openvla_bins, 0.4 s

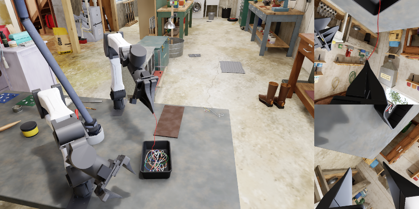R -96 246 663, 78 57 25, 48 -80 35, 75. L -18 22 785, 42 78 -45, 88 -23 42, 0. Camera 1459, -3 -87 -50

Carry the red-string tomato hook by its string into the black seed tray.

128 128 128 128 128 128 255 136 168 159 155 118 140 0
